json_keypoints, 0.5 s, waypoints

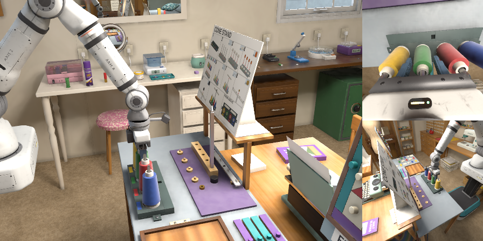R 522 -122 96, 0 0 -100, -4 -100 0, 58. Camera 355 -1150 671, 26 88 -39, 95 -30 -3
{"arm": {"points": [522.7, -122.4, 215.7, 523.9, -83.4, 95.7, 520.5, -161.2, 95.7]}}

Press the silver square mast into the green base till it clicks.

{"arm": {"points": [534.5, -124.2, 313.9, 535.7, -85.2, 194.0, 532.3, -163.0, 193.9]}}
